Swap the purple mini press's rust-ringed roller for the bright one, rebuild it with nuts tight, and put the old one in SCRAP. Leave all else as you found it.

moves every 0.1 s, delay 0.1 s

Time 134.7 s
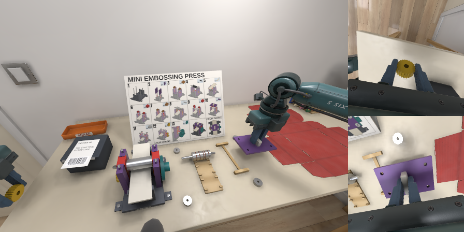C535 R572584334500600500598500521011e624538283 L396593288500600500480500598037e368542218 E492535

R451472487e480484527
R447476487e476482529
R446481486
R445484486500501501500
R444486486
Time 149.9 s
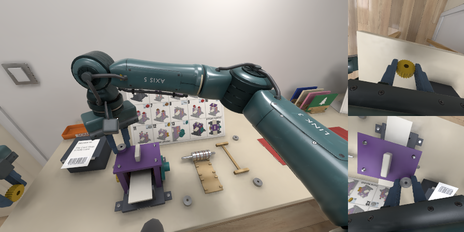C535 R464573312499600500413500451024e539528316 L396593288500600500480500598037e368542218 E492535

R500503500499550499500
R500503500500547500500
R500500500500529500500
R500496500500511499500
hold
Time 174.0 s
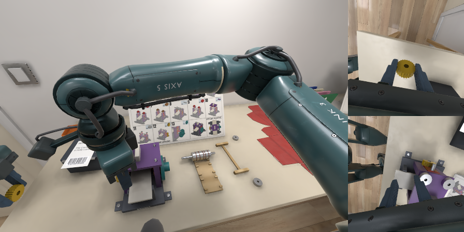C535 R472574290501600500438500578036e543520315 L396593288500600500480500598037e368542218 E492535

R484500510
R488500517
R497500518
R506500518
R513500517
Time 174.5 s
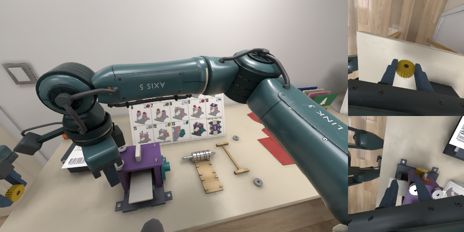C535 R465574294499600499437500577038e540522314 L397593288500600500480500598037e368542219 E492535

R517500512
R517500507
R516500502
R516500494
R513500487
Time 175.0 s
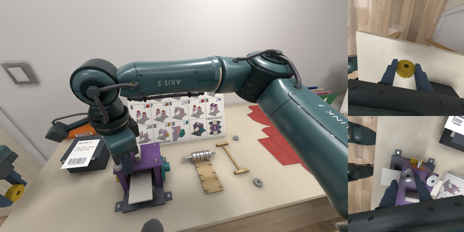C535 R472574299499600500438499578038e546522315 L397593288500600500480500598037e368542218 E492535

R506499484
R500499484e497494498
R493499484
R486499485
R482499490
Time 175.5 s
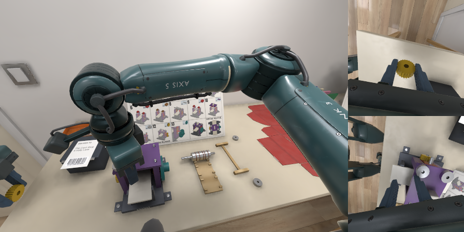C535 R474574292500600500438500578036e544520315 L396593288500600500480500598037e368542218 E492535

R483499495
R483499502
R484499510
R489499517
R496499519
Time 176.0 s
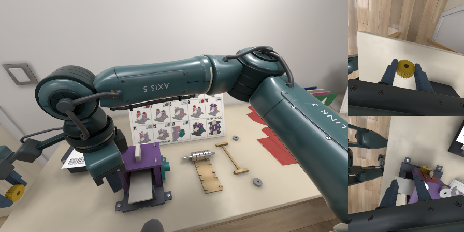C535 R467574290500600499437501578036e539521314 L397593288500600500480500598037e368542219 E492535

R505499519
R513499517
R517499512
R515499509
R508500507
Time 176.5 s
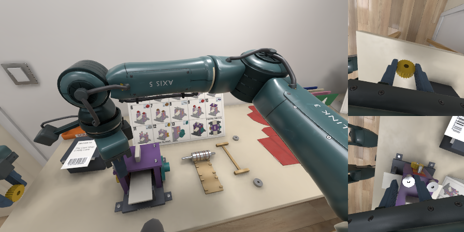C535 R469574298499600500437499578037e544522315 L397593288500600500480500598037e368542218 E492535

R502500506500496499500
R493501501500476500500
R487501494501454500500
R490501495501444500500
R497500498501443500500
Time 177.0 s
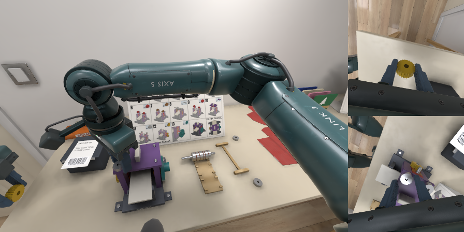C535 R467574299500600500409500541037e540525315 L397593288500600500480500598037e368542218 E492535

R500500500500443500500
R501500500500446500500
R500500500500467500500
R500500500500488500500
hold
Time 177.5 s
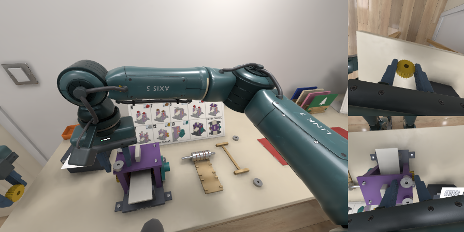C535 R467574298500600499409500460037e540529316 L397593288500600500480500598037e368542218 E492535

hold
R500500500500501500463
hold
hold
hold
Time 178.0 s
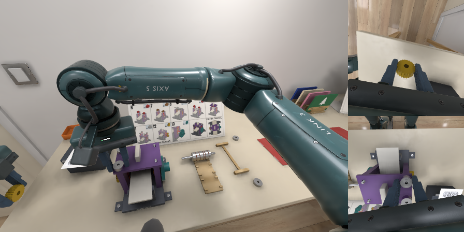C535 R467574298500600499408500460025e540529316 L397593288500600500480500598037e368542218 E492535

R501500501500503500500
R501500501500522500500
R501500501500543500500
R501500501500552500500
R501500501500555500500e501487497
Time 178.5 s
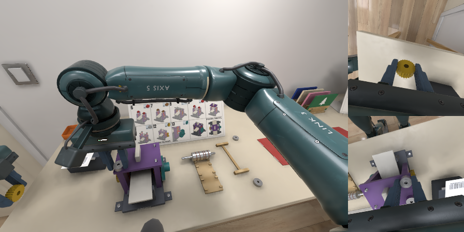C535 R467574298499600500400499501024e540527316 L397593288500600500480500598037e368542218 E492535

R501500501499554500500
R501500501499554500500
R501500501499554499500
R501500501499554499500
R501500501499555499500
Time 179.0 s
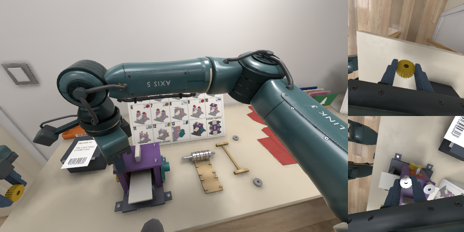C535 R467574298499600500448499586024e541521314 L397593288500600500480500598037e368542218 E492535

R501500501499556499500
R500500501499556500500e500485495
R500500501500555500500
R500500501500555500500
R500500501500555500500
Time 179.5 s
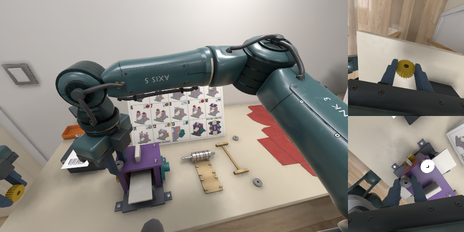C535 R467574298500600500537500593026e541515312 L396593288500600500480500598037e368542218 E492535

R500500501500556500500
R501500501499555499500
R501500501499555499500
R501500500500555499500e498482489
R501500500500555500500
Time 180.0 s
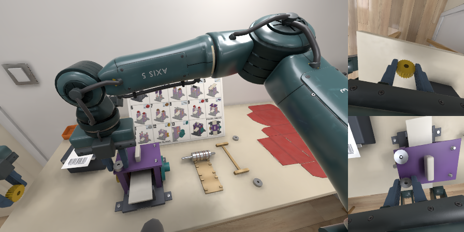C535 R467574298500600500600500507026e540506308 L397593288500600500480500598037e368542218 E492535

R501500500500555500500
R501500500499554499500
R501500500499552499500
R500500500499533500500
R500500499500513500500
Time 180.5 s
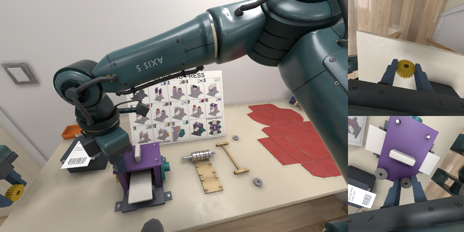C535 R467574299501600500564500423025e539499303 L397593288500600500480500598037e368542218 E492535

hold
hold
R500500500500501500515
hold
hold
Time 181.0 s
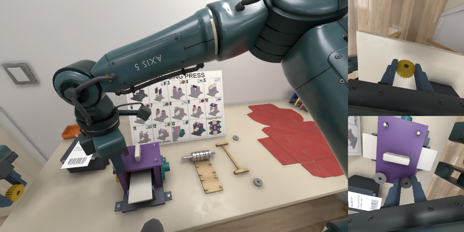C535 R467574299501600500560500420029e539499302 L397593288500600500480500598037e368542218 E492535

hold
R501498500
R503489501500498500500
R508480505500494500500
R525480515500484500500
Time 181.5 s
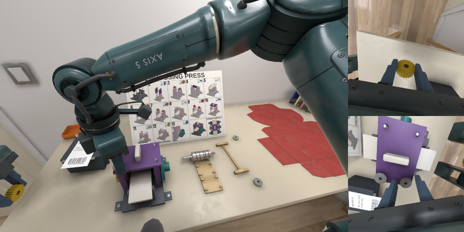C535 R468571299501600500561500421040e541497302 L397593288500600500480500598037e368542218 E492535

R543486524500473500500
R553493529500468500500
R554497530500467500500
R554500530501467500500
R556501530501467499500
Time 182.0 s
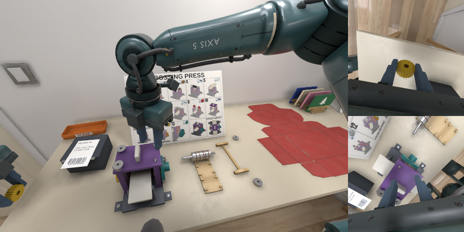C535 R489565311500600500590500457040e564501307 L396593288500600500480500598037e368542218 E492535

R555503530500467499500
R554504530500466499500e546518493
R554505530501467499500
R554507529501467499500
R555509530501466500500
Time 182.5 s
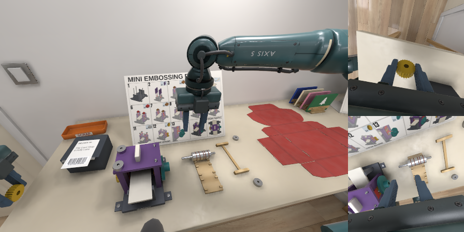C535 R523567330500600500597500525040e596515304 L397593288500600500480500598037e368542218 E492535

R554511530500466500500
R553513529500466499500
R552515529501467499500e522515487
R552520529501466499500e518515489
R549525527501466499500e515517491
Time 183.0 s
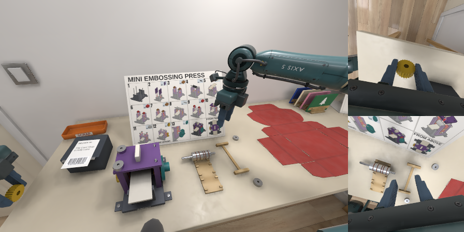C535 R549574345499600500567500574040e608524298 L397593288500600500480500598037e368542218 E492535

R545532524500467499500e511517494
R537536520500469500500e507516497
R523534513501475500500
R511527506501482500500
R503514502
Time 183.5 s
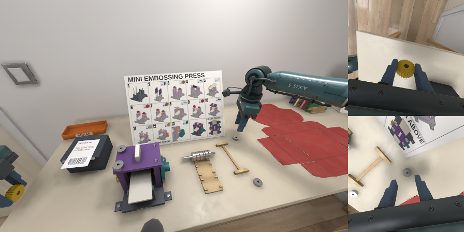C535 R571592358499600500513500599040e614534295 L396593288500600500480500598037e368542218 E492535

R501504501500497499500
hold
R499500500500500500500
R499501500
R499507498
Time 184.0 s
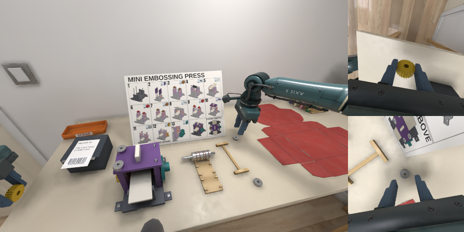C535 R572595358500600500508500600040e614534296 L396593288500600500480500598037e368542218 E492535

R500514497
R500519498
R500521499
R500519499
R500515500
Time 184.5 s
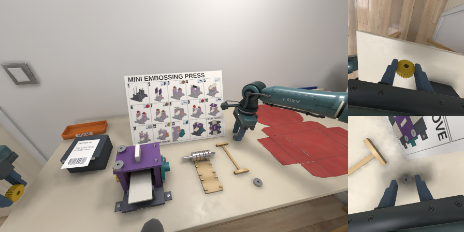C535 R572604357500600500508500600040e614538296 L397593288500600500480500598037e368542218 E492535

R500507500
R500502500
hold
hold
R500500500500501500461
hold
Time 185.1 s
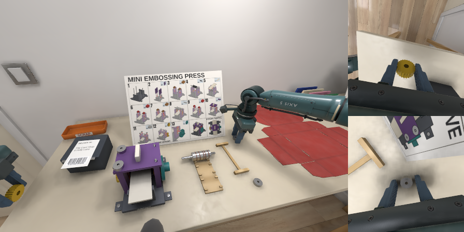C535 R572606357500600500509500600037e614538296 L397593288500600500480500598037e368542218 E492535

hold
hold
hold
hold
R500494500500498500500
R499482500500495500500
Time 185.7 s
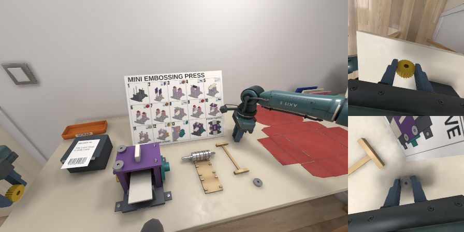C535 R572605357500600500508500600025e614538296 L396593288500600500480500598037e368542218 E492535

R494468498500485500500
R487456494500470500500e499482498
R478452490500460500500
R467455485500456500500
R459463481500456500500
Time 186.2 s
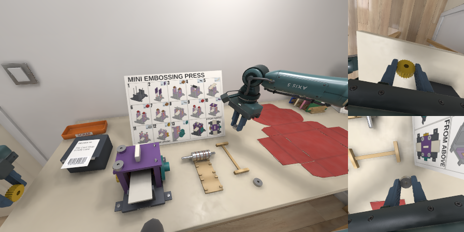C535 R564585354499600501459499591025e613531296 L396593288500600500480500598037e368542218 E492535

R455470479500456500500
R451475478499456500500
R449480477499456500500e476486516
R448484476500456500500
R447486475500456501500
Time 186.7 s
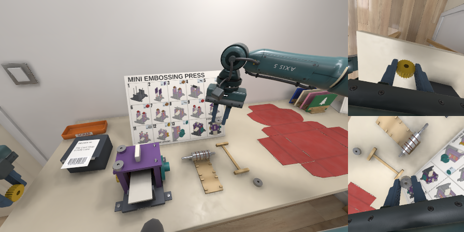C535 R538571341500600500405500530025e604524302 L397593288500600500480500598037e368542218 E492535

R447489475500456501500
R447492476500456500500
R445494475500455500500e458492517
R445496475500456500500e456494515
R446498475500456501500e454498513
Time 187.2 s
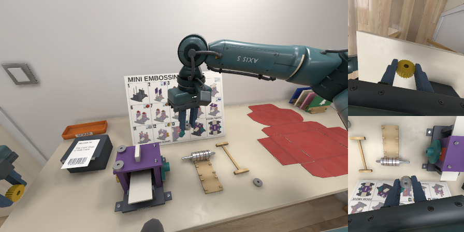C535 R509566327500600500415500448025e584520311 L397593288500600500480500598037e368542218 E492535

R448502476500457501500e454500510
R458506481500465501500
R475511488500478500500
R488511494500489500500
hold
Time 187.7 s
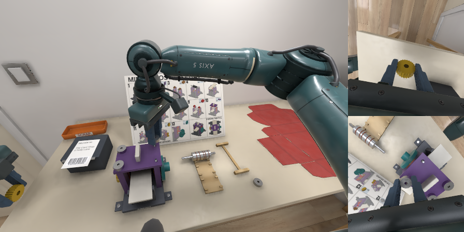C535 R487569316501600499462500407025e562521316 L397593288500600500480500598037e368542218 E492535

R499501500500499501500
hold
hold
R501505500
R502509501
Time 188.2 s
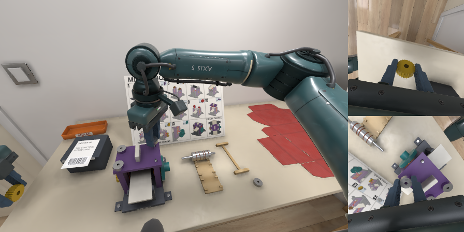C535 R487570316500600499463499407025e562522317 L397593288500600500480500598037e368542218 E492535

R502508502
R501505502501500500500
R499503500
R498503499500504500500
R499503498499521500500
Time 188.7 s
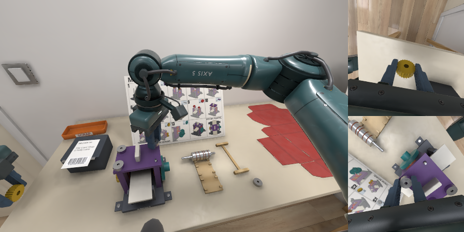C535 R487573317500600500462500407025e562523317 L396593288500600500480500598037e368542218 E492535

R501503497499539500500
R501501500500547500500
R501500500499548500500e499489497
R500500500499548500500
R500500500499549500500
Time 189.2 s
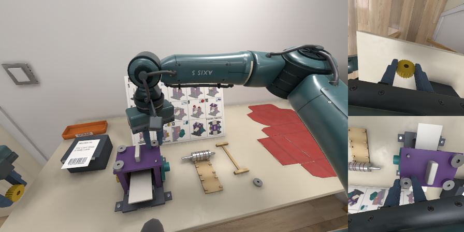C535 R487574316500600500405500467025e562519316 L397593288500600500480500598037e368542218 E492535

R500500500499549500500
R499500500499548500500e499489496
R499500500499549500500
R499499500500545500500
R499496500500528500500
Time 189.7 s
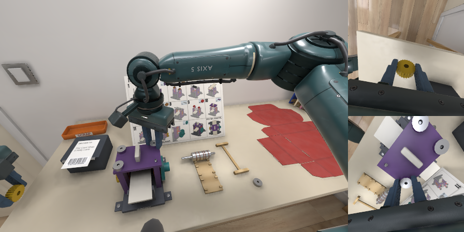C535 R487574316500600500416500554025e562514314 L396593288500600500480500598037e368542218 E492535

R499493500
hold
hold
R504497507500500501513
R508501514
R506503515
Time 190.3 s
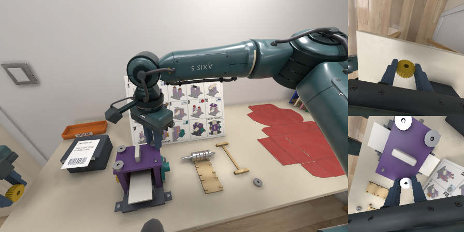C535 R488573318499600500421500561031e564514314 L397593288500600500480500598037e368542219 E492535

R498504506500500499500
R492501495
R490500489
R487500487
R486500489
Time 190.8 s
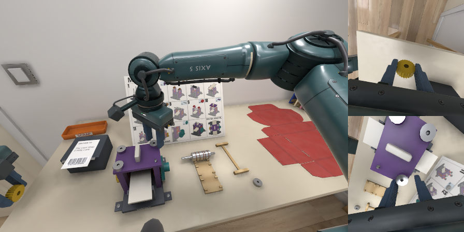C535 R486574318501600500421501561038e561514314 L396593288500600500480500598037e368542218 E492535

R485500495
R483500502e486498499
R482500510
R487500518
R498500518
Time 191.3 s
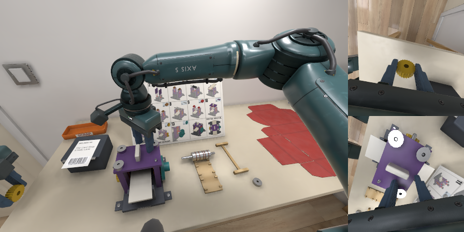C535 R478574317500600499421501562038e553514314 L397593288500600500480500598037e368542219 E492535

R507500518
R513500517
R515500513
R516500507
R517500501
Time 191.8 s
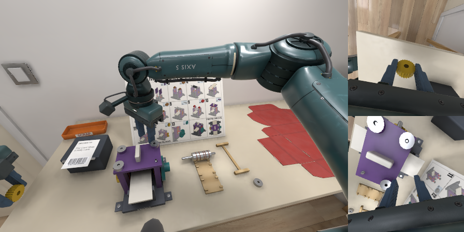C535 R481574325499600500421499562036e557515314 L397593288500600500480500598037e368542218 E492535

R517500494
R514500488
R507500486
R500500483
R492500482
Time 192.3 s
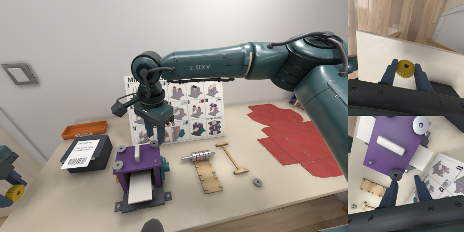C535 R487574321500600500421500561038e562515314 L396593288500600500480500598037e368542218 E492535

R487500484
R486500489
R485500494
R483499501
R482499509
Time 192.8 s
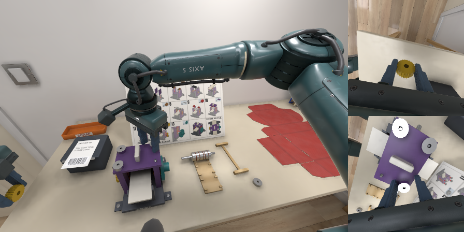C535 R482574315501600499421502561039e555514314 L396593288500600500480500598037e367542219 E492535

R488499518
R497500520e496499499
R506501519
R513501517
R515501513
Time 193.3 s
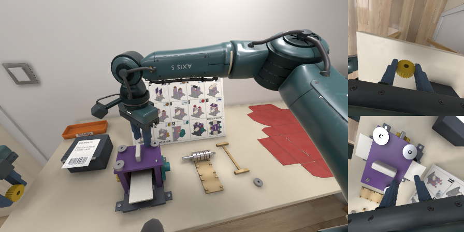C535 R479574322499600499421500562037e555515314 L397593288500600500480500598037e368542218 E492535

R516501509
R517501502
R517501494
R513500488
R508500486
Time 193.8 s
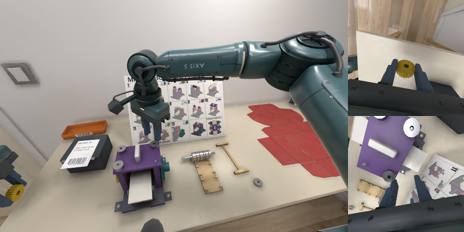C535 R485574324499600500421499562037e560515314 L396593288500600500480500598037e368542218 E492535

R500500483
R493500482
R487500484
R488500488
R494500490
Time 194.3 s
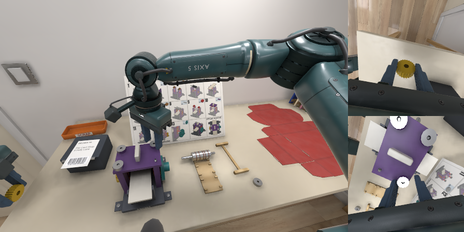C535 R485574317501600500421501561038e560513314 L396593288500600500480500598037e368542218 E492535

R500500493500496501500
R507501501500476501500
R511502509500455500500
R508502508500445500500e508512504
R502500503500443500500e503509503
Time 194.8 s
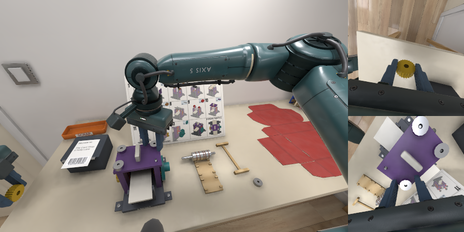C535 R487574316500600500405500530037e562516315 L396593288500600500480500598037e368542218 E492535

R500500500501442500500
R500500500501446500500
R500500500500468500500
R500500500500489500500
hold
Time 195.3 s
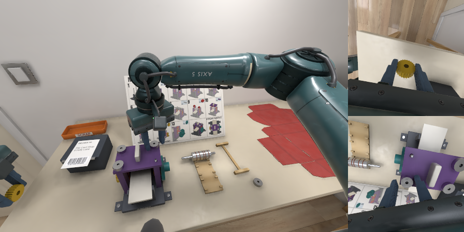C535 R487574317500600500420500440037e562521316 L396593288500600500480500598037e368542218 E492535

hold
R500500500500500500463
hold
hold
hold
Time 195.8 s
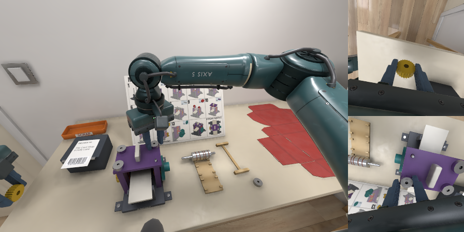C535 R487574316500600500420500440025e562521316 L397593288500600500480500598037e368542218 E492535

hold
hold
R502500501500504500500
R502500501500523500500
R502500501500544499500e500490497
R501500501499554499500
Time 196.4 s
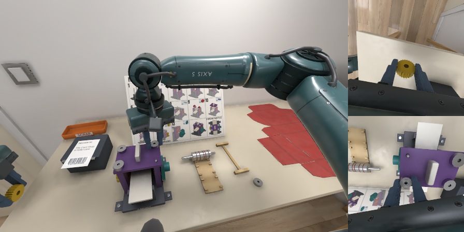C535 R487574316500600500408500460025e563521316 L397593288500600500480500598037e368542218 E492535

R501500501499555500500
R501500501500556500500e500486495
R501500501500556499500
R501500501499556499500
R501500501499556500500e499486494
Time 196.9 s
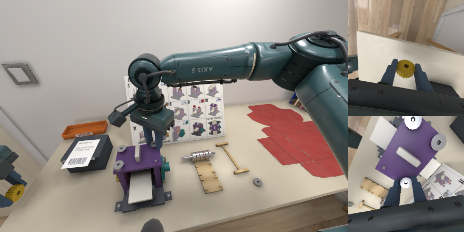C535 R487574317500600500425500567025e562514314 L397593288500600500480500598037e368542218 E492535

R501500501500556500500
R501500501500555499500
R501500501499555499500
R500500501499556500500e496485492
R500500501499556500500
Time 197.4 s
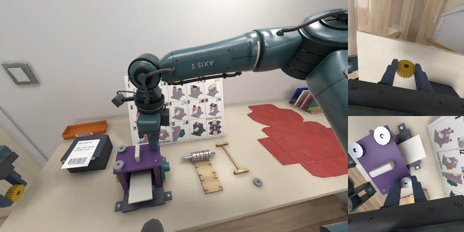C535 R487574316500600500520500598026e561506310 L396593288500600500480500598037e368542218 E492535

R500500501500556500500
R500500501500557500500e494483490
R500500501500557500500
R500500501500557499500
R501500501499556500500e492483487
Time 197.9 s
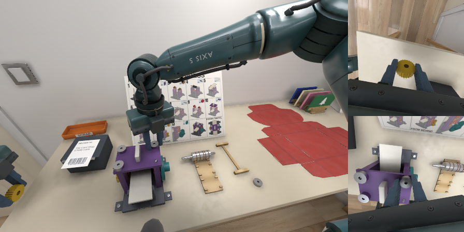C535 R487574316500600500591500542026e559499306 L397593288500600500480500598037e368542218 E492535

R501500501499556500500
R501500501500556499500
R501500501500557499500
R501500500500557500500
R500500499499556500500
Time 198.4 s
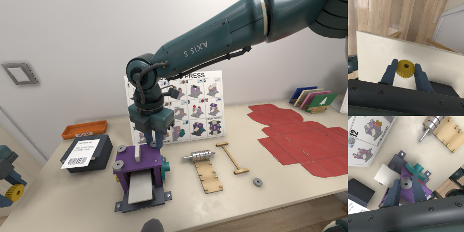C535 R487574317500600500582500443026e554491299 L397593288500600500480500598037e368542218 E492535

R500500499499552500500
R500499500500533500500
R500499500500513500500
hold
hold
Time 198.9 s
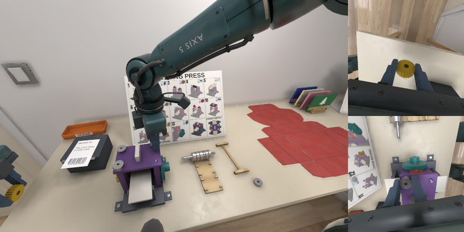C535 R487574317500600500536500407025e550485293 L397593288500600500480500598037e368542218 E492535

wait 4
R500499500500501500514
hold
hold
hold
R501495500500499500500
